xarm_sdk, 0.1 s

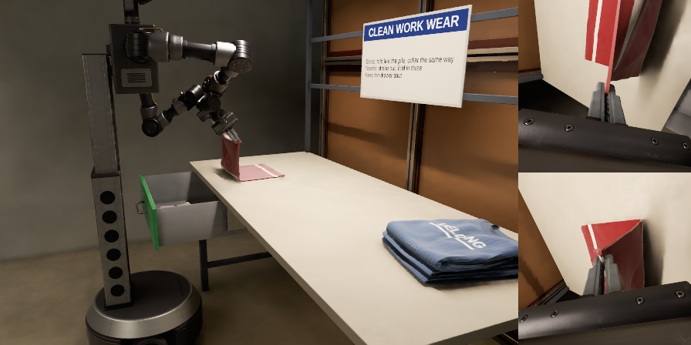R 466 -126 1019, 56 6 -82, -82 -9 -57, 5. L 442 131 1050, 57 -1 -82, -82 2 -57, 3. Base. Camera 4 -1963 1340, 29 93 -24, 95 -30 -1
right.set_servo_cartesian([465.8, -125.8, 1018.7, -145.6, 0.1, -83.7])
right.set_gripper_position(36)
left.set_servo_cartesian([441.7, 131.3, 1049.6, -145.5, 0.2, -91.2])
left.set_gripper_position(25)
base.move(0.0, 0.0, 0.0)

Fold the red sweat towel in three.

right.set_servo_cartesian([449.1, -126.2, 997.9, -148.9, 0.1, -83.7])
right.set_gripper_position(0)
left.set_servo_cartesian([425.0, 130.9, 1028.9, -148.8, -0.2, -91.2])
left.set_gripper_position(40)
